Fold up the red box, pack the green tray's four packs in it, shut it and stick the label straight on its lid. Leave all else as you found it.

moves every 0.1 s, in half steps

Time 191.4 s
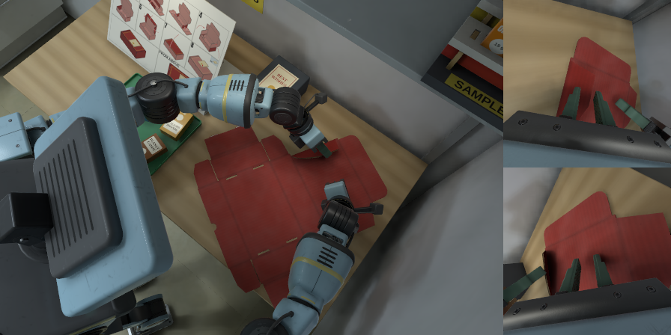C568 R572747332529577557535547419025e517689237 L563740359560577481535453419026e454702376

L506518491
L505516493
L503512495
hold
hold
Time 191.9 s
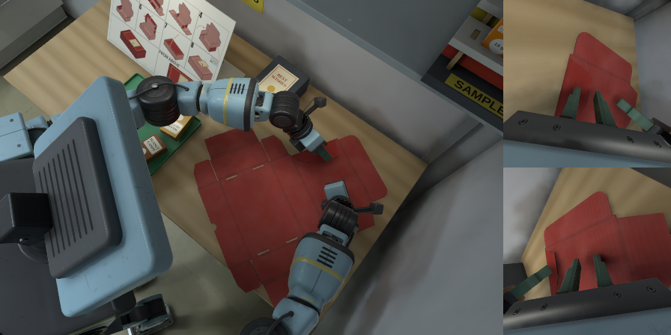C568 R572747332529577557535547419025e517689237 L564743358561577479535451420026e454704375

R498492490494498501500 L502514498
R503468475487498498511 L502522498
R518470448478500492500
R532488425469500488500e497464482 L500520500
R540502413463500487500e496466489 L502520500498500502500
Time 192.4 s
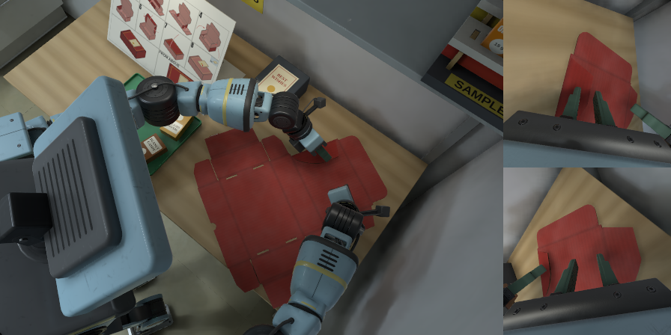C568 R574742324532582547537535414036e516682234 L564743358561576479534450420025e454705376

R539506417463500487500
R529522437471500489500
R521536459482500493500
R513536481491502496500
R505528495
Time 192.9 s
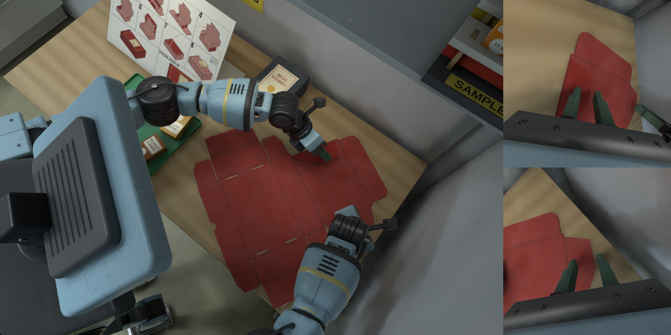C568 R582748307540588526539509408036e516681232 L564743358561576479535450420025e454705375

R500516502500500500500
hold
hold
R495504507
R488504512
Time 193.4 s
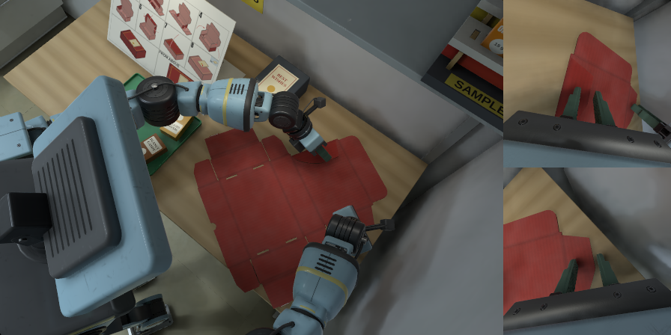C568 R581749308541588525539508408036e516681232 L564743358561576479535450420025e454705375

R487504517500502502500
R493502518
R495502515
L502520498
R496494513
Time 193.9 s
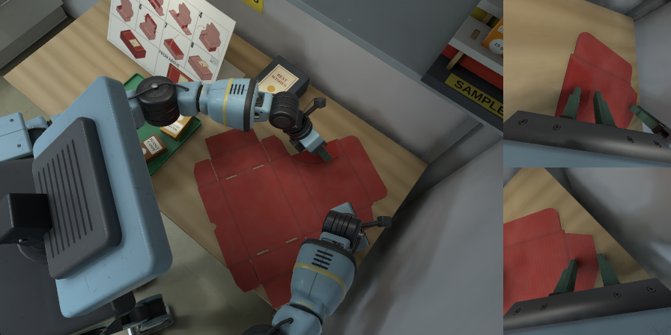C568 R580749309541588524538507408038e516681234 L564743358561576479535450420025e454705375

R496486513504498501500
R495480515507498503500
R493478518511498504500e499488496
R494476522511498506500
R492474524513498506500
